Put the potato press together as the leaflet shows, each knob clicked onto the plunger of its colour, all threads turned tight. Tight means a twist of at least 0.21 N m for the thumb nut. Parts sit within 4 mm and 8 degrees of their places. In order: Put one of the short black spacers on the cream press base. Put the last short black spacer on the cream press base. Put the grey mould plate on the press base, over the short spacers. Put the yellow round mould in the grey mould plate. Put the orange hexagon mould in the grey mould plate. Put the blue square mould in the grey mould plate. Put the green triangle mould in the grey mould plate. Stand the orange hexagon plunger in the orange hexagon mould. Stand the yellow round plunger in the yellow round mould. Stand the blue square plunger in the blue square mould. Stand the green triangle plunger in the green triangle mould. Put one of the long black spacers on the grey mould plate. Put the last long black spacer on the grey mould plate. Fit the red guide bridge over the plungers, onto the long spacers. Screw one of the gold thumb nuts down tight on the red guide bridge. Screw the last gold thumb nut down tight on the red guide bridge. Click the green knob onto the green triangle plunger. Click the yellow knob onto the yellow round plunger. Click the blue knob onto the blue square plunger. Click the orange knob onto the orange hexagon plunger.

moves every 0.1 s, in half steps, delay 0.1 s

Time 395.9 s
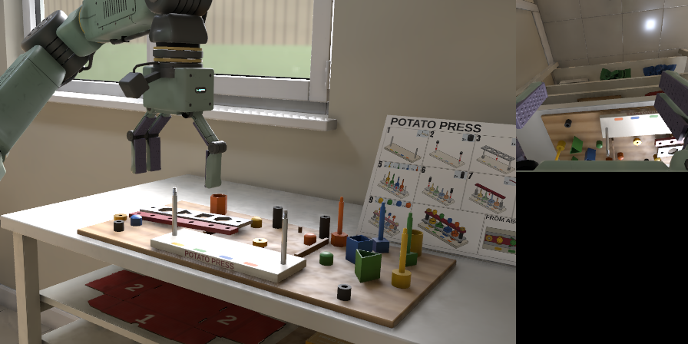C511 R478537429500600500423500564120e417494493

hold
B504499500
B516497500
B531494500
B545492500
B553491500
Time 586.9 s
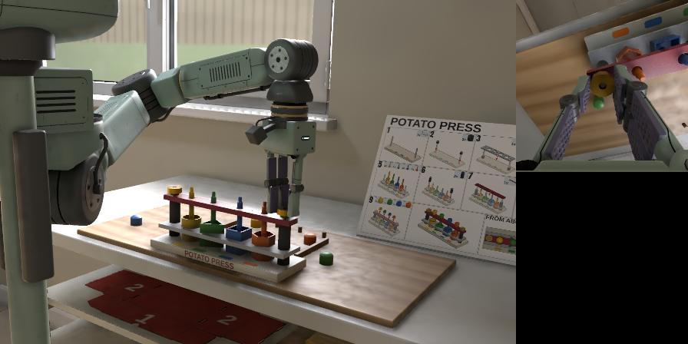C511 R517558483500600500446500584027e444517532

R499500501501622501500e508516503
R499500501501612501500e510520505
R499500501501572501500
hold
R499500501501504499500
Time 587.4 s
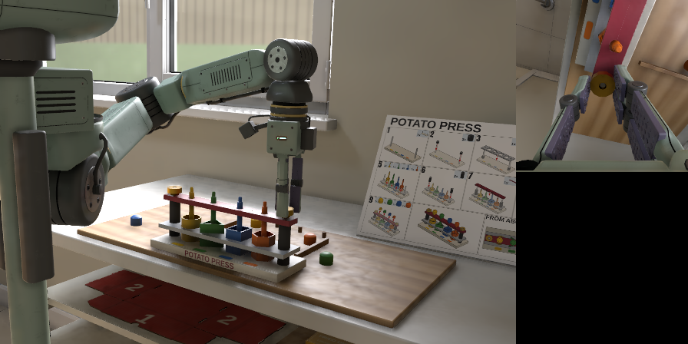C511 R517558483500600500530500595027e445521533

hold
hold
R500500500501450501510e489470494
R500500500501400501507
R500500500500382500500
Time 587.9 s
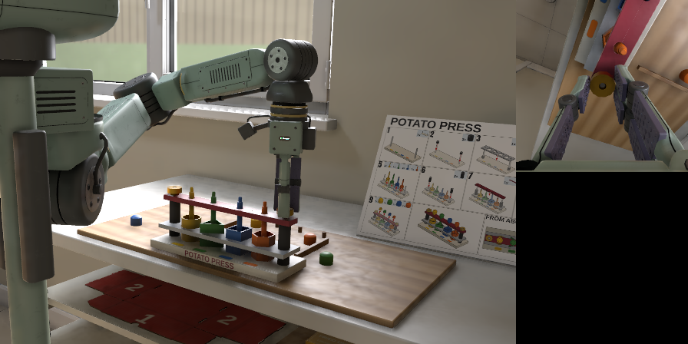C511 R516558483500600500506500600031e444519533

R500500500499380499500
R500500503501380499500e485468489
R500500500500382500500e497492497
R500500500499382499500e499498499
R501500501499380499500e499502501
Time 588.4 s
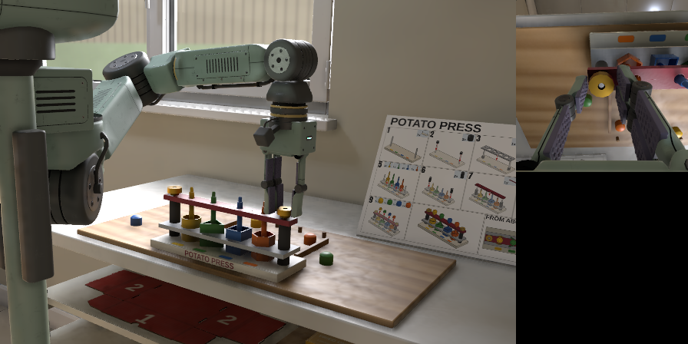C511 R517558483500600500413500549034e440509530

R500500500500380500500e499496499
R500500500500380500500e497494497
R500500500500380500500e499502501
R500498500499382499500e501508504
R501500501499380499500e499502501
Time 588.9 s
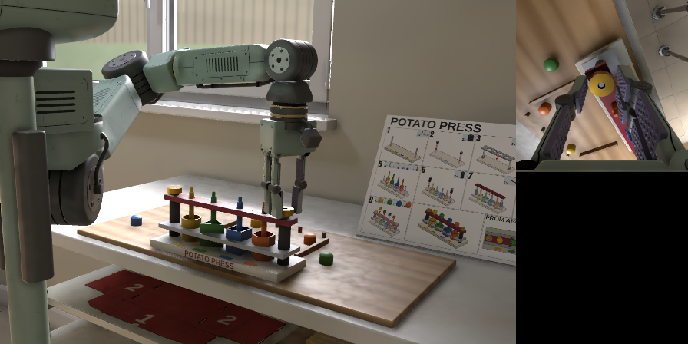C511 R516558483500600500418500443034e440509529

R499500501500380500500e500500500
R499500501500378500500e501504501
R500500500500380500500e500500500
R500500500500382500500e499498499
R500500500500378500500e499498499
